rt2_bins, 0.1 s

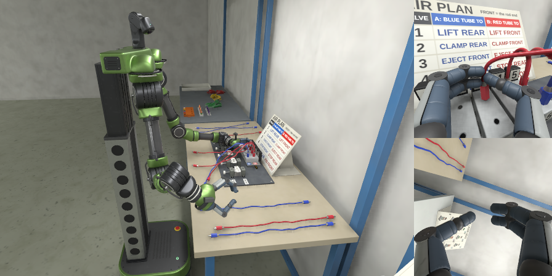R 406 -611 282, 97 18 -17, 8 42 91, 23, tips 0 -21 129, 12 20 131, -12 20 130. L 701 158 104, 94 -35 5, -34 -93 -11, 0, tips 0 9 129, 12 -6 130, -12 -9 130. Base. Camera 229 -1274 804, 10 91 -40, 99 -11 0

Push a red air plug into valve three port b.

0 128 128 128 128 128 128 207 128 128 128 128 128 128 128 128 128 127 127 128 131 135 128 255 128 128 128 128 128 128 128 128 128 128 128 128
